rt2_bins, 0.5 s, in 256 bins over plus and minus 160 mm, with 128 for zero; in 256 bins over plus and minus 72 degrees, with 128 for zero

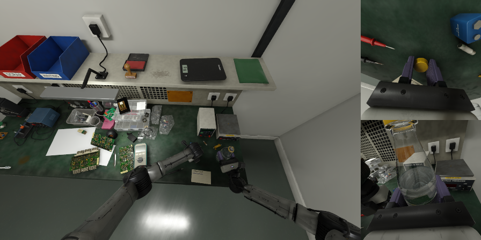R 417 -262 160, 98 21 0, 21 -98 0, 57. L 416 -85 29, 0 0 -100, 49 -87 0, 31. Base. Head 0 60. Camera 226 0 875, 50 0 -87, 0 -100 0

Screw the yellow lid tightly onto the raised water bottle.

0 129 138 128 128 128 128 109 128 128 215 128 128 134 178 128 128 128 128 128
